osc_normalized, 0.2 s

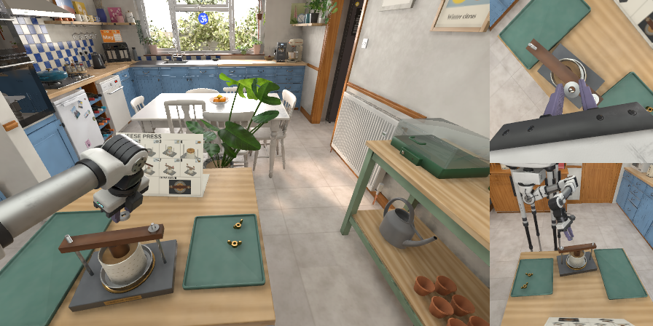R 622 384 278, 14 41 -90, 95 -32 0, 28. Base. Camera 259 11 691, 84 11 -53, 13 -99 0

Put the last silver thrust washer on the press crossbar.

[-0.081, 0.292, -0.006, 0.000, 0.000, 0.000, 0.98, 0.000, 0.000, 0.000]
